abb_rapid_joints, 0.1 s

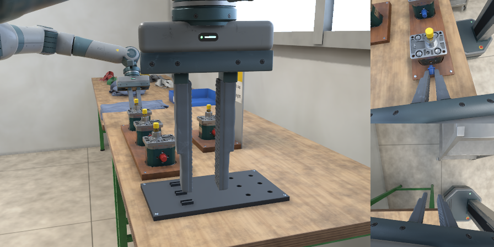R joints 99 81 -80 116 100 -105 -44, 453 -489 213, 0 1 -100, -99 17 0, 28. L joints 90 77 -103 80 -57 78 85, 526 542 49, 0 -49 -87, -100 1 0, 14. Torso joints 721. Base. Camera 333 -836 368, 27 93 -25, 96 -28 -1
T_ROB_R: MoveAbsJ [98.5,80.7,-80.2,115.6,99.6,-105.0,-44.1], vmax, fine, tool0;
T_ROB_R: g_MoveTo 28.0;
T_ROB_L: MoveAbsJ [90.4,77.4,-103.5,80.2,-57.3,77.6,85.3], vmax, fine, tool0;
T_ROB_L: g_MoveTo 14.2;
Set_torso [721.0];
Set_base [0.0,0.0,0.0];

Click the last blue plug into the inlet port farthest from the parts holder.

T_ROB_L: MoveAbsJ [90.1,77.3,-103.5,80.1,-56.9,77.4,85.1], vmax, fine, tool0;
T_ROB_L: g_MoveTo 0.2;
Set_base [0.1,-0.1,0.0];
